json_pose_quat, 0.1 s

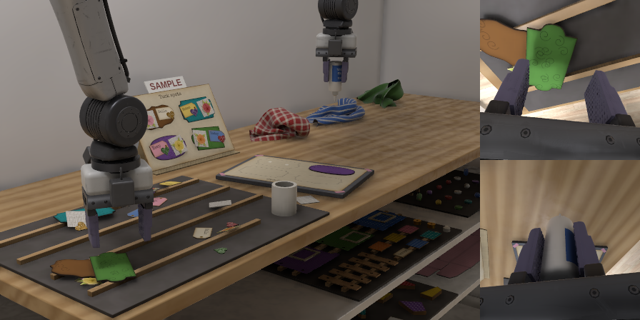R 163 -330 185, 0 0 -100, -92 -39 0, 31. L 61 516 65, 1 -1 -100, -56 -83 0, 64. Base. Camera -656 1204 441, 57 -78 -26, -81 -59 0
{"right": {"position": [0.163, -0.330, 0.185], "rotation": [0.001, -0.834, 0.552, 0.000], "gripper": 0.031}, "left": {"position": [0.061, 0.516, 0.065], "rotation": [0.005, 0.956, -0.293, 0.008], "gripper": 0.064}, "base": [0.000, 0.000, 0.000]}

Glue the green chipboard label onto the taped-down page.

{"right": {"rotation": [0.000, -0.834, 0.552, 0.000], "gripper": 0.027}, "left": {"position": [0.061, 0.532, 0.053], "rotation": [0.004, 0.953, -0.304, 0.008]}}
